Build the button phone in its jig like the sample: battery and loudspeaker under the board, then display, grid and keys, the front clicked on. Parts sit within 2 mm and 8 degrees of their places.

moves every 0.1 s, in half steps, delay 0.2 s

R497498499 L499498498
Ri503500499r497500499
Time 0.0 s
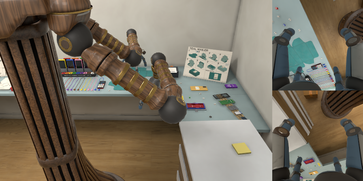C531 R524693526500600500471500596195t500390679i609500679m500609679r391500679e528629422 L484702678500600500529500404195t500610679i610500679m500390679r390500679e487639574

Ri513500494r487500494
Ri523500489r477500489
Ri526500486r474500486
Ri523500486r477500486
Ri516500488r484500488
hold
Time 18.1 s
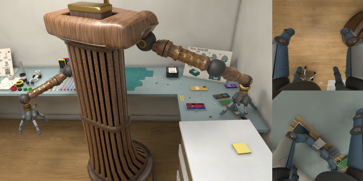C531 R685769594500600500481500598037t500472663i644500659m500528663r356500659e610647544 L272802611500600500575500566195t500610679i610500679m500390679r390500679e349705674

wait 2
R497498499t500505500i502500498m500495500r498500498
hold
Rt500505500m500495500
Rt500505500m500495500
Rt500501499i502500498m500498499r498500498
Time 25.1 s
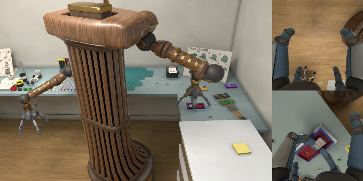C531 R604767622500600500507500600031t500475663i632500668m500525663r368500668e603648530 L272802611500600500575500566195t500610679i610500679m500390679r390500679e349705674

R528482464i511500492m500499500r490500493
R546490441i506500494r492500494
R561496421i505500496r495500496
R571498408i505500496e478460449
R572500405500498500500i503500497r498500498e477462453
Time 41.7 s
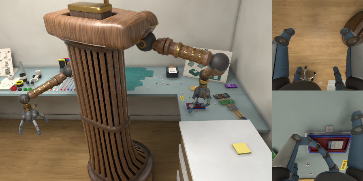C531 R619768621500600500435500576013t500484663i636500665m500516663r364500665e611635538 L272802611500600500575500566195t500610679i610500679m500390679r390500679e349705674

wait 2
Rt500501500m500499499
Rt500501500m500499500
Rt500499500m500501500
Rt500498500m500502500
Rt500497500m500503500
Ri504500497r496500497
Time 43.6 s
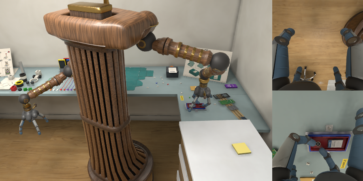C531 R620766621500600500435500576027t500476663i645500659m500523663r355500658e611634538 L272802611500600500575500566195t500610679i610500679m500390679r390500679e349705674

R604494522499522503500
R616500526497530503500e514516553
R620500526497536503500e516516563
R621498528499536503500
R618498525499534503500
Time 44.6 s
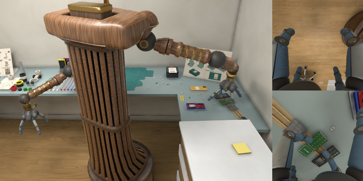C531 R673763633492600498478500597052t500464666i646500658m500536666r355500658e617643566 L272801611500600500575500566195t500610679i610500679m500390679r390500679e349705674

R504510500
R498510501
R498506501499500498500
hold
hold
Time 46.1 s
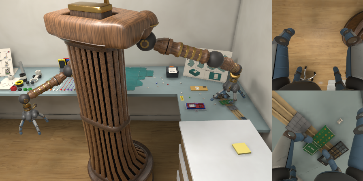C531 R678766634493600499481500598052t500464666i646500658m500536666r354500658e616646572 L272802611500600500575500566195t500610679i610500679m500390679r390500679e349705674

R499514498
R500512500
R500508500
R499506498
Rt500499500
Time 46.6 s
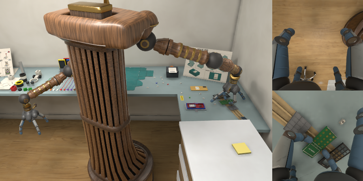C531 R679769633493600499481500598052t500465666i646500658m500536666r354500658e616648574 L272802611500600500575500566195t500610679i610500679m500390679r390500679e349705674

R497504499500498500500
Rt500499499
Rm500501501
Rt500501499m500498498
Rt500505498m500495498
hold
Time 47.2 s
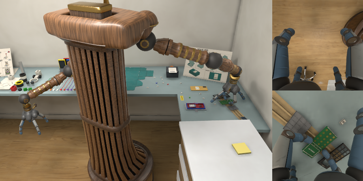C531 R679769634493600499480500598051t500465664i646500658m500535665r354500658e615649574 L272802611500600500575500566195t500610679i610500679m500390679r390500679e349705674

hold
Rt500497502m500495500
Rt500499501i499500501m500497499r501500501
Rt500501500i493500506m500496497r505500504
Rm500497497r507500506
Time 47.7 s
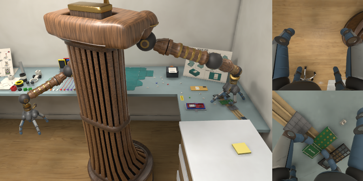C531 R679770633493600499480500598044t500467663i646500658m500531663r354500658e615649574 L272802611500600500575500566195t500610679i610500679m500390679r390500679e349705674

Rt500503497i492500506m500496498r508500506
Ri492500506r507500506
Ri492500506r508500506
Ri492500505r507500505
R497486499i494500504m500496499r508500505
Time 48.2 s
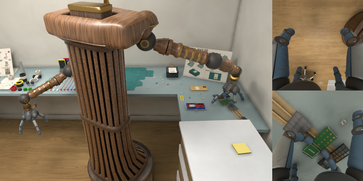C531 R679770633493600498480500598045t500466663i637500665m500530663r362500664e615649574 L272802611500600500575500566195t500610679i610500679m500390679r390500679e349705674

R492474497t500502499i497500502m500497499
R471466493500502500500i501500499r502500502
R443466490500506500500i503500498r499500499e506460443
R412478484501508502500i504500497r497500498e499464428
R388492479501512502500i504500498e496468425
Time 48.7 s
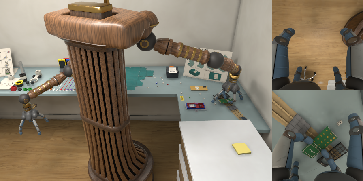C531 R676765633494600499481500598045t500466663i629500670m500530664r369500669e616645569 L272801611500600500575500566195t500610679i610500679m500390679r390500679e349705674

R374498476501514502500i503500498r497500498
R368498477501518502500i502500499
R367498475499518503500i501500499r498500499
R368500477499518503500r498500499e485490450
R372500477501514502500i501500499e484492454
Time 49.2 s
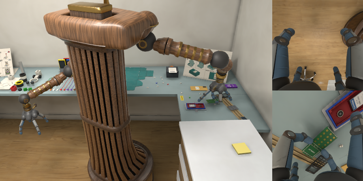C531 R646763628494600500493500600045t500466663i634500667m500530664r366500667e614636548 L272802611500600500575500566195t500610679i610500679m500390679r390500679e349705674

R379500479501512502500e484498459
R408500484499508503500
R441502489499504503500
R472510495
R491516500
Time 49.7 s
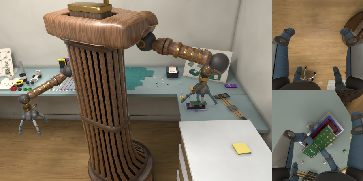C531 R614763622494600500506500600045t500466663i636500666m500530664r364500666e610635536 L272802611500600500575500566195t500610679i610500679m500390679r390500679e349705674

R500514500501500502500
R500510500
hold
hold
hold
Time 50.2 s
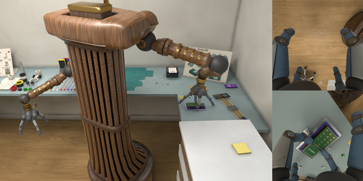C531 R611766622493600501507500600045t500466663i636500666m500530664r364500666e609638535 L272802611500600500575500566195t500610679i610500679m500390679r390500679e349705674

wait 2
R502500495
R503502492
R501504493
R501506497
R500506500
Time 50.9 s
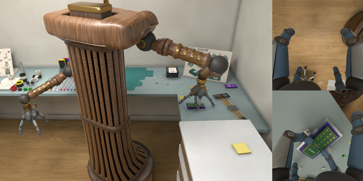C531 R611766621493600501507500600045t500466663i636500666m500530664r364500666e609638535 L272802611500600500575500566195t500610679i610500679m500390679r390500679e349705674

R500504500
R499504498
R497504499
R496504502
R495504502
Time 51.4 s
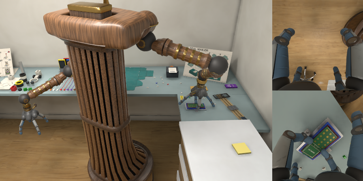C531 R611767621493600501507500600044t500466663i636500666m500530663r364500666e609638535 L272802611500600500575500566195t500610679i610500679m500390679r390500679e349705674

R495504502
R495502502
R498502501
R499502498
hold
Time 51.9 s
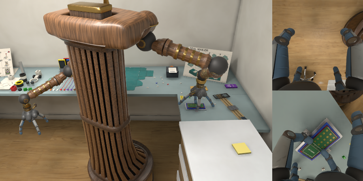C531 R610768622493600501507500600044t500466663i636500666m499530663r364500666e609639535 L272802611500600500575500566195t500610679i610500679m500390679r390500679e349705674

R501500497
hold
R501500497
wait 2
R499496498
R499492498
R502496499
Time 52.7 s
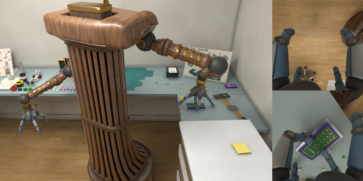C531 R611768621493600501507500600044t500466663i636500666m500530663r364500666e609639535 L272802611500600500575500566195t500610679i610500679m500390679r390500679e349705674

R502500499
R501502497
R501504497
R500504500
hold
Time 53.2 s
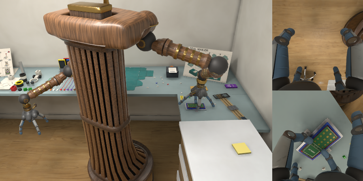C531 R611768621493600501507500600044t500467663i636500666m500530663r364500666e609639535 L272802611500600500575500566195t500610679i610500679m500390679r390500679e349705674

R496502502
R495502504
R495502504
R495502502
hold
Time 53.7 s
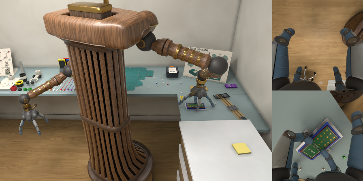C531 R610768622493600501507500600044t500466663i636500666m500530663r364500666e609639535 L272802611500600500575500566195t500610679i610500679m500390679r390500679e349705674

R497500499
R499500498
hold
R501500497
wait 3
R500496500
R500492500
R501496497
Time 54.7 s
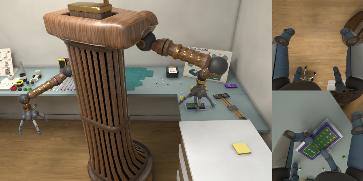C531 R611768621493600501507500600044t500466663i636500666m500529663r364500666e609639535 L272802611500600500575500566195t500610679i610500679m500390679r390500679e349705674

R501500497
R501504497
hold
R500502500
R500502500
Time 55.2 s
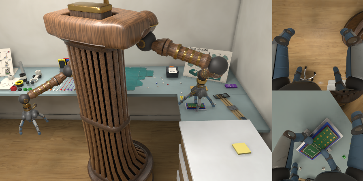C531 R611768621493600501507500600044t500466663i636500666m500530663r364500666e609639535 L272802611500600500575500566195t500610679i610500679m500390679r390500679e349705674

R498502501
R495502502e505498511
R493502505e504498509
hold
hold
R497500499
